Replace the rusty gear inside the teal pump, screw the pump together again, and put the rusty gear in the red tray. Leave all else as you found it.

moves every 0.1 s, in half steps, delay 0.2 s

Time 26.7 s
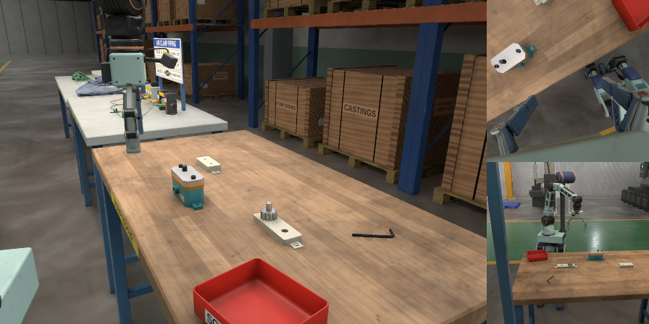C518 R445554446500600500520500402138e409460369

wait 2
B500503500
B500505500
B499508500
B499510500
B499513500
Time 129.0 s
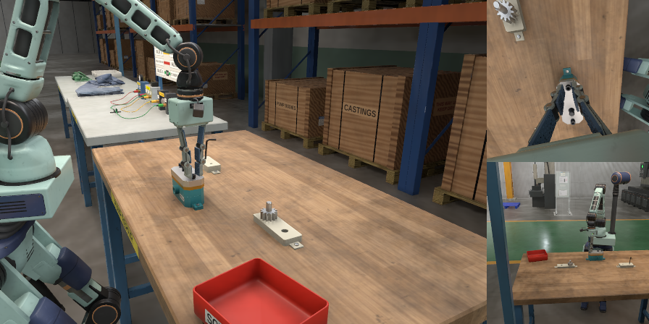C518 R469583486500600500412500452018e396464483

R500500500500616500500
R500500500500618500500
R498500501500618500500
R500502500500598500491
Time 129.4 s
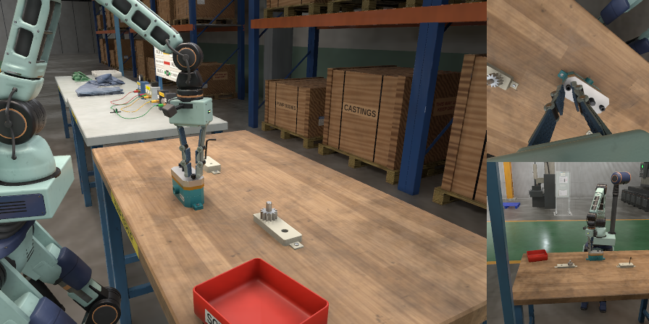C518 R469583486500600500407500536018e396464486

R500502500500518500500
R500500500500432500500
R502498499500392500500
R500500500500382500495
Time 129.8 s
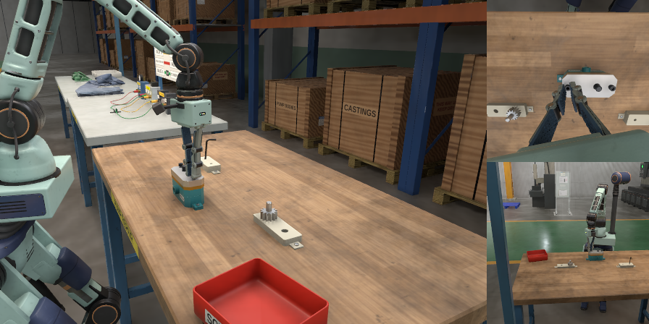C518 R469583486500600500427500568012e396464488

R500500500500384500500
R502500499500384500504
R502500499500384500500
R502500499500384500500e503500480
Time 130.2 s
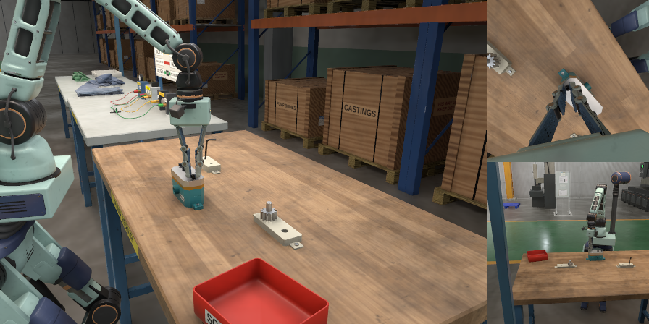C518 R468583487500600500401500488012e396464485

R502500499500384500500
R502500499500384500500
R502500499500382500500
R502500499500384500500
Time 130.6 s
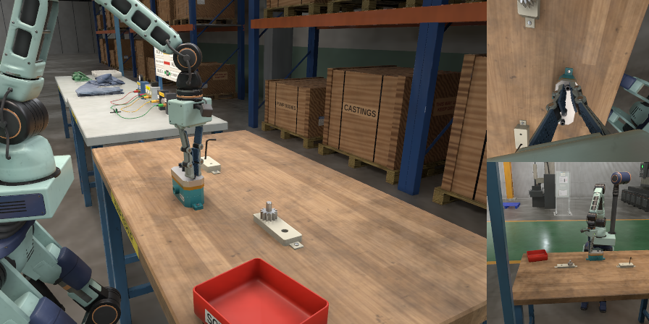C518 R468583487500600500445500416012e396463482

R503500500500384500500
R503500500500386500500
R503500500500384500500
R503500500500386500500
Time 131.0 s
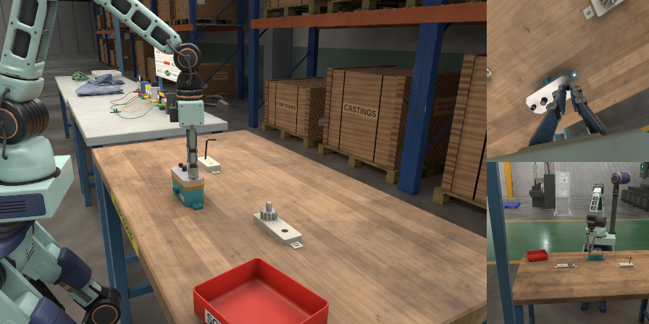C518 R468583486500600500530500404012e396464479

R503500500500384500500
R503500500500382500500
R503500500500384500500
R501500502500384500500
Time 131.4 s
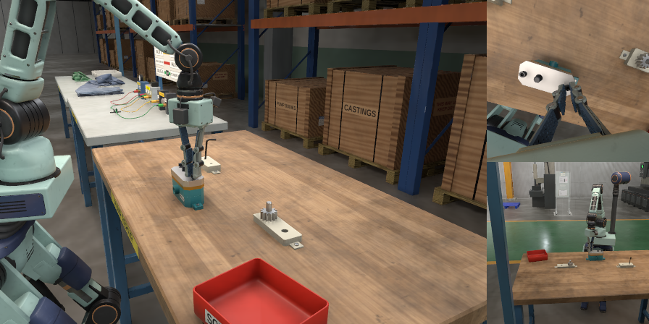C518 R468583486500600500592500461012e397464477

R500500500500384500500
R500500500501384502500
R500496500501386502500
R500492500500392500500
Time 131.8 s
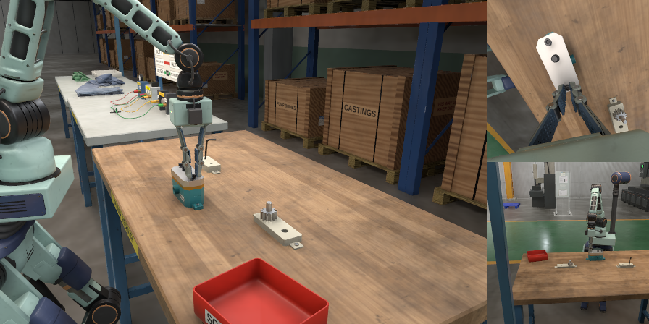C518 R469583486500600499589500545012e397464474

R500494500500434500500e496502485
R499498498500474500500
hold
hold
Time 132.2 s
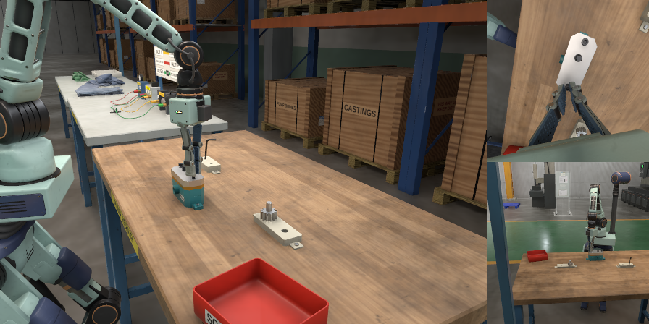C518 R469582486500600499546500589012e396464471

R500500500500502500510
R500500500500500500507
hold
hold
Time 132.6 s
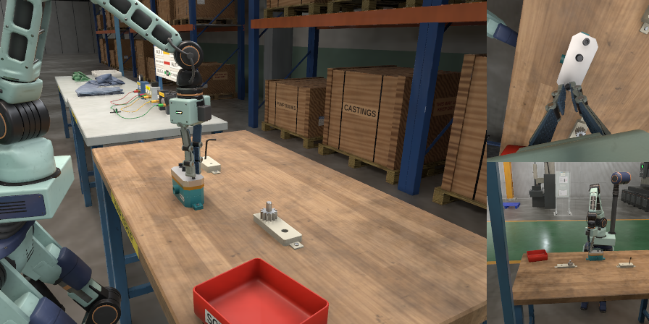C518 R469582486500600500546500589018e396464470

R500498503500502500540
R496484508500510500540
R492470516500524500540
R484476532500554500540
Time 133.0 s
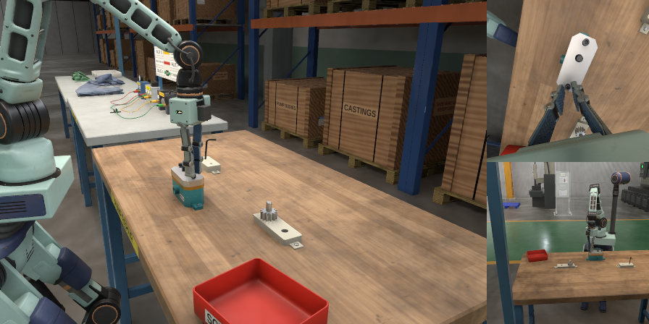C518 R468581487500600500547500588019e396464470

R479490546500578500540
R479504546500572500540
R482508536500552500540
R489506518501528502538
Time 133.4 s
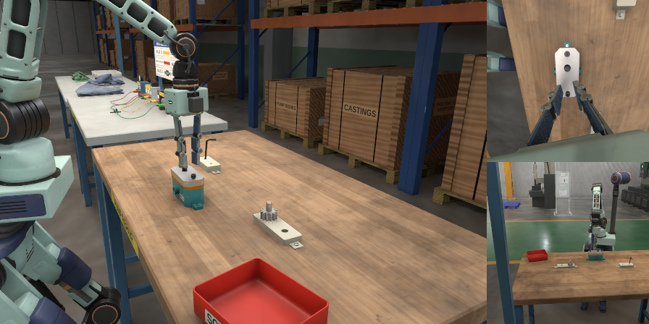C518 R465577494500600500579500561034e392463475

hold
R500500500
hold
hold
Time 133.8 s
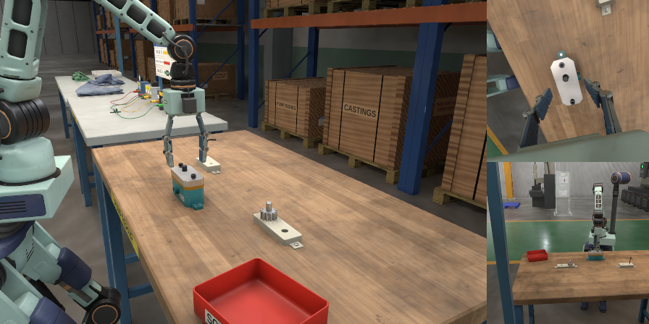C518 R463578498500600500589500546078e391462477

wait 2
R498520501499500498492
R498540501
R498548501
R500542500
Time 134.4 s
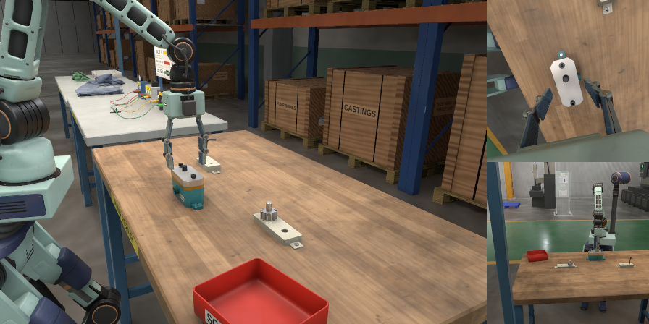C518 R463581498500600500589500546074e392462477

R500524500
hold
hold
R500498500500498500478
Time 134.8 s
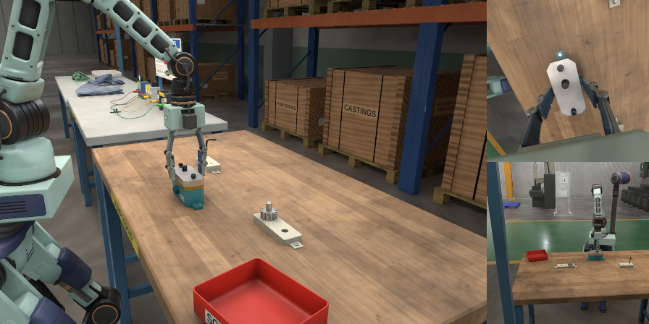C518 R463588498500600500589500546070e397464476

hold
hold
hold
hold
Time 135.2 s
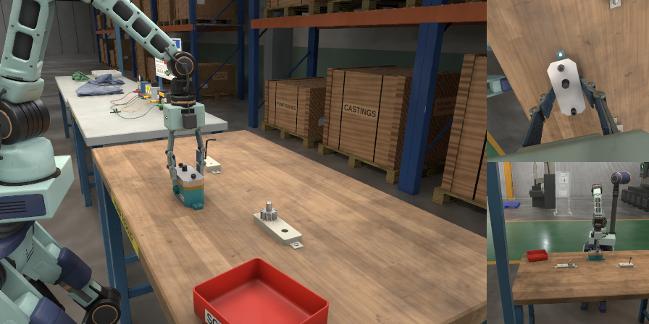C518 R462588498500600500588500547058e397464476

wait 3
R500498500
R500496500
R500492500
R501490502
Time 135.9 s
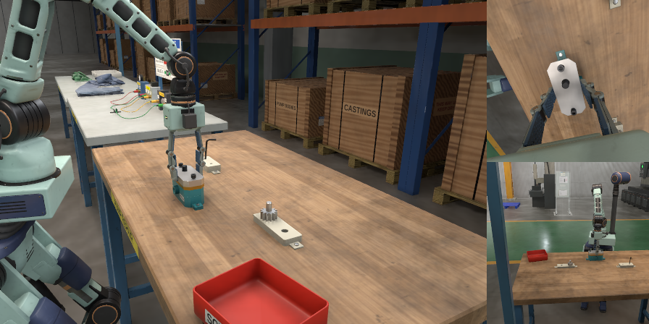C518 R462588498500600500588500547058e397464476

R500490500
R500490500
R500486500
R500480500
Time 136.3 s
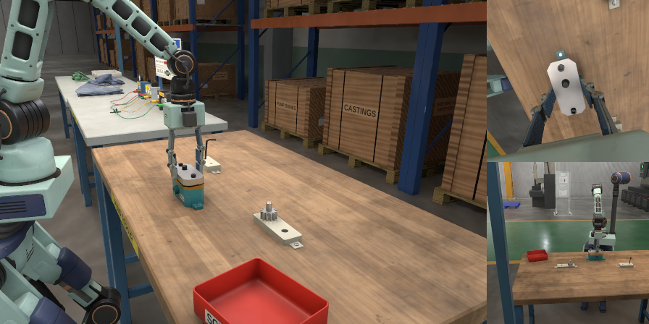C518 R463587498500600499588500547058e396464476

R498466501
R501452502
R505440504
R516440508
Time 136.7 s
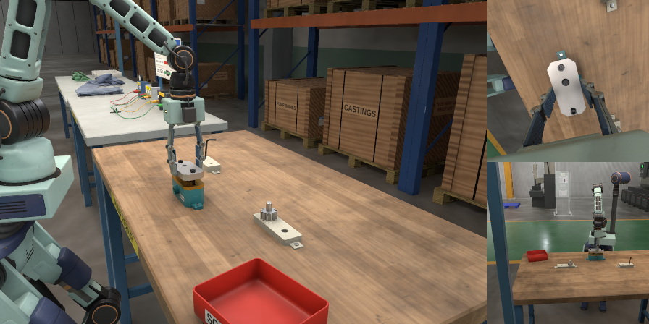C518 R462583498500600500588500547058e394463476

R547462522
R579490539
R594516545
R590532543
